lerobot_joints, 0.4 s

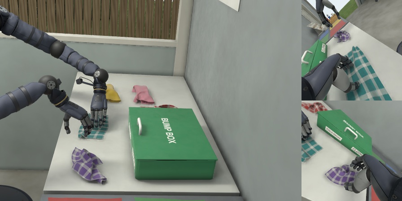R joints 28 46 -33 112 34 -76 35, 541 -251 128, 0 0 -100, 100 8 0, 53, tips 15 13 124, 21 81 125, 4 81 125, -13 81 121, -27 83 109. L joints 58 21 -73 63 93 -57 -59, 572 40 26, 0 0 -100, -4 100 0, 52, tips 15 -13 124, 21 -80 126, 4 -80 126, -13 -81 122, -28 -83 109. Torso joints 748. Base. Camera 773 -1542 832, 3 92 -39, 100 0 8
{"right_j1.pos": 28.4, "right_j2.pos": 46.1, "right_j3.pos": -32.8, "right_j4.pos": 111.8, "right_j5.pos": 34.4, "right_j6.pos": -75.6, "right_j7.pos": 34.8, "right_grip.pos": 55, "right_thumb_x.pos": 15.1, "right_thumb_y.pos": 13.0, "right_thumb_z.pos": 124.2, "right_index_x.pos": 21.1, "right_index_y.pos": 80.5, "right_index_z.pos": 125.2, "right_middle_x.pos": 4.1, "right_middle_y.pos": 80.5, "right_middle_z.pos": 125.1, "right_ring_x.pos": -12.7, "right_ring_y.pos": 80.9, "right_ring_z.pos": 121.4, "right_little_x.pos": -27.5, "right_little_y.pos": 83.2, "right_little_z.pos": 109.5, "left_j1.pos": 57.7, "left_j2.pos": 21.1, "left_j3.pos": -73.4, "left_j4.pos": 63.0, "left_j5.pos": 93.2, "left_j6.pos": -57.5, "left_j7.pos": -59.4, "left_grip.pos": 54, "left_thumb_x.pos": 15.4, "left_thumb_y.pos": -13.1, "left_thumb_z.pos": 124.1, "left_index_x.pos": 21.1, "left_index_y.pos": -80.4, "left_index_z.pos": 125.5, "left_middle_x.pos": 3.8, "left_middle_y.pos": -80.1, "left_middle_z.pos": 125.6, "left_ring_x.pos": -12.7, "left_ring_y.pos": -80.8, "left_ring_z.pos": 121.6, "left_little_x.pos": -27.5, "left_little_y.pos": -82.9, "left_little_z.pos": 109.2, "t1.pos": 747.6, "forward.pos": 0.0, "left.pos": 0.0, "turn_left.pos": 0.0}

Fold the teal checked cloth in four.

{"right_j1.pos": 28.4, "right_j2.pos": 46.1, "right_j3.pos": -32.8, "right_j4.pos": 111.8, "right_j5.pos": 34.4, "right_j6.pos": -75.6, "right_j7.pos": 34.8, "right_grip.pos": 55, "right_thumb_x.pos": 14.9, "right_thumb_y.pos": 12.8, "right_thumb_z.pos": 124.2, "right_index_x.pos": 21.0, "right_index_y.pos": 80.8, "right_index_z.pos": 125.2, "right_middle_x.pos": 4.2, "right_middle_y.pos": 80.6, "right_middle_z.pos": 125.1, "right_ring_x.pos": -12.6, "right_ring_y.pos": 81.0, "right_ring_z.pos": 121.4, "right_little_x.pos": -27.5, "right_little_y.pos": 83.3, "right_little_z.pos": 109.4, "left_j1.pos": 56.9, "left_j2.pos": 20.5, "left_j3.pos": -73.2, "left_j4.pos": 61.6, "left_j5.pos": 93.1, "left_j6.pos": -56.9, "left_j7.pos": -60.7, "left_grip.pos": 55, "left_thumb_x.pos": 15.3, "left_thumb_y.pos": -13.3, "left_thumb_z.pos": 124.1, "left_index_x.pos": 21.1, "left_index_y.pos": -80.6, "left_index_z.pos": 125.5, "left_middle_x.pos": 3.8, "left_middle_y.pos": -80.3, "left_middle_z.pos": 125.6, "left_ring_x.pos": -12.7, "left_ring_y.pos": -80.9, "left_ring_z.pos": 121.7, "left_little_x.pos": -27.6, "left_little_y.pos": -82.9, "left_little_z.pos": 109.2, "t1.pos": 747.6, "forward.pos": 0.0, "left.pos": 0.0, "turn_left.pos": 0.0}
